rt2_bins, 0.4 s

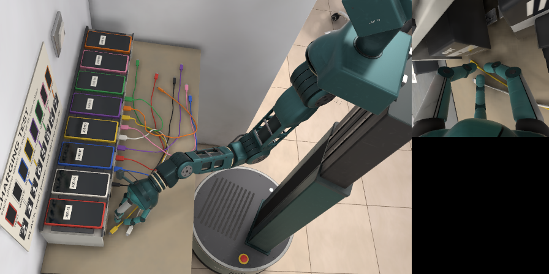R 404 435 31, 29 58 -76, -35 -67 -65, 18, tips 0 -17 152, 15 8 152, -15 9 153. Base. Camera 205 733 1228, 7 -49 -87, -89 -41 17

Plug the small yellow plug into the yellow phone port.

0 131 127 123 134 124 128 190 128 118 128 137 132 128 121 133 127 128 128 128
